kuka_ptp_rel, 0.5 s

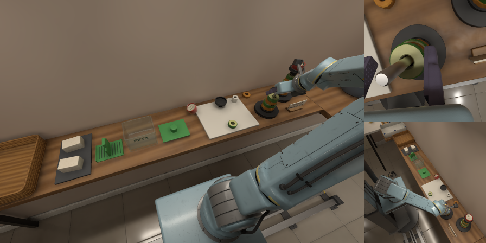R joints 96 31 46 106 3 33 109, 387 -432 120, 58 -6 -81, -10 -99 0, 60. Torso joints 471. Base. Camera 12 160 573, 60 -20 -78, -32 -95 0

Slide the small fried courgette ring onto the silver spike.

PTP_REL {A1 -18.52, A2 -6.87, A3 -13.38, A4 -1.19, A5 1.10, A6 -5.43, A7 22.86}
GRIP(51.1)
